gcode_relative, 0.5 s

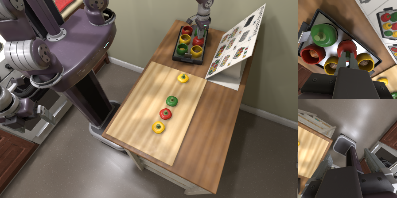R 158 -360 316, 0 -1 -100, -74 -67 0, 94. L 476 545 103, 5 3 -100, 62 -78 1, 12. Base. Camera 628 -365 846, -27 42 -86, 89 45 -6

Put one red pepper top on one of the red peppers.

T1 G91 G1 X-0.1 Y-0.3 Z-0.1
T2 G91 G1 X0.2 Y-0.5 Z-1.7 A-0.1 B0.1 C-0.5 S9.3
